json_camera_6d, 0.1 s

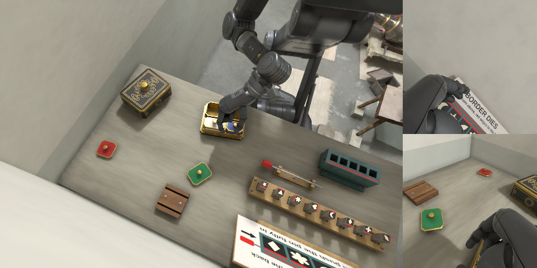R 89 -13 771, -2 81 59, -100 -2 -1, 14, tips 15 26 124, 15 68 126, 7 43 69, -10 42 60, -22 40 55. L 612 66 508, -99 10 -9, -13 -89 44, 96, tips 15 12 123, 21 -106 124, 4 -106 125, -13 -107 122, -28 -104 102. Base. Camera 1580, 3 -40 -91
{"right": {"position": [0.089, -0.013, 0.771], "rotation": [-0.005, 0.592, -0.806, -1.000, -0.019, -0.008], "gripper": 0.014, "thumb": [0.015, 0.026, 0.124], "index": [0.015, 0.068, 0.126], "middle": [0.007, 0.043, 0.069], "ring": [-0.010, 0.042, 0.060], "little": [-0.022, 0.040, 0.055]}, "left": {"position": [0.612, 0.066, 0.508], "rotation": [0.036, -0.443, -0.896, -0.130, -0.891, 0.436], "gripper": 0.096, "thumb": [0.015, 0.012, 0.123], "index": [0.021, -0.106, 0.124], "middle": [0.004, -0.106, 0.125], "ring": [-0.013, -0.107, 0.122], "little": [-0.028, -0.104, 0.102]}, "base": [0.000, 0.000, 0.000]}

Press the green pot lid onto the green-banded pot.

{"right": {"position": [0.062, 0.015, 0.755], "rotation": [0.134, 0.601, -0.788, -0.990, 0.122, -0.076], "gripper": 0.014, "thumb": [0.016, 0.026, 0.124], "index": [0.015, 0.068, 0.126], "middle": [0.006, 0.043, 0.074], "ring": [-0.010, 0.041, 0.063], "little": [-0.022, 0.040, 0.057]}, "left": {"position": [0.611, 0.067, 0.508], "rotation": [0.035, -0.443, -0.896, -0.130, -0.891, 0.435], "gripper": 0.096, "thumb": [0.015, 0.012, 0.123], "index": [0.021, -0.106, 0.124], "middle": [0.004, -0.106, 0.125], "ring": [-0.013, -0.107, 0.122], "little": [-0.028, -0.104, 0.102]}, "base": [0.000, 0.000, 0.000]}
